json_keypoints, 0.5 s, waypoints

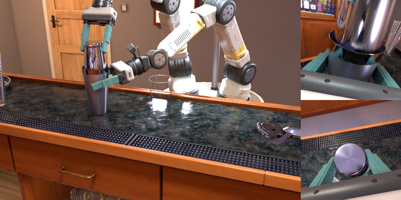R 722 -287 242, 51 3 -86, 6 -100 0, 68. L 734 -300 121, 70 -69 -21, -70 -71 0, 87. Camera 1679 286 484, -87 -33 -37, -35 94 -1
{"right": {"points": [661.1, -290.1, 345.2, 719.3, -243.1, 241.7, 724.4, -330.5, 241.8]}, "left": {"points": [650.7, -217.4, 145.9, 696.7, -337.9, 120.8, 771.9, -261.8, 121.2]}}

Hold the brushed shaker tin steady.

{"right": {"points": [658.7, -290.8, 345.9, 719.1, -248.4, 243.6, 723.7, -326.2, 243.7]}, "left": {"points": [651.1, -217.9, 145.6, 700.5, -334.8, 120.1, 768.6, -265.8, 120.2]}}
